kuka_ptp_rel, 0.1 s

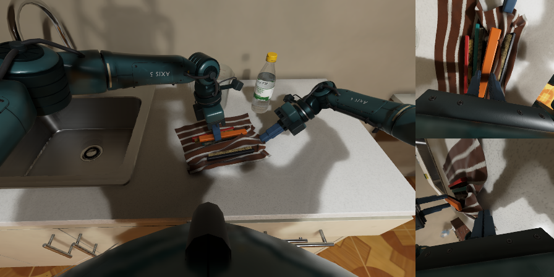R joints 72 36 -93 52 -42 77 -15, 531 -181 936, -21 74 -64, 19 -62 -76, 2. L joints 91 8 -106 69 -77 68 -20, 517 -25 972, -3 -18 -98, -98 -21 7, 19. Torso joints 477. Base. Head 0 48. Camera 108 0 1403, 67 0 -74, 0 -100 0

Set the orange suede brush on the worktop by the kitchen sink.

R: PTP_REL {A1 0.07, A2 0.05, A3 0.00, A4 0.10, A5 0.00, A6 0.00, A7 0.08}
R: GRIP(2.8)
L: PTP_REL {A1 0.30, A2 0.04, A3 -1.07, A4 0.19, A5 0.68, A6 -0.86, A7 -0.16}
L: GRIP(10.9)
